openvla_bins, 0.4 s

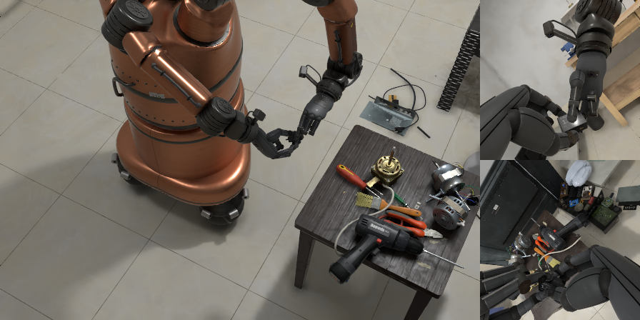R 132 -53 1442, 84 -30 45, 22 95 22, 7, tips 12 30 104, 19 49 105, 5 50 105, -9 36 47. L 145 -60 1441, -39 83 40, 29 -30 91, 10, tips 13 -23 104, 13 -56 105, 5 -37 62, -8 -34 55. Camera 1460, -2 -58 -81

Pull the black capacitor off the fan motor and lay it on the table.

128 128 128 128 128 128 39 122 92 150 132 153 141 129 150 141 128 128 128 128 128 128 128 128 128 0 129 119 125 129 135 125 128 128 126 128 128 127
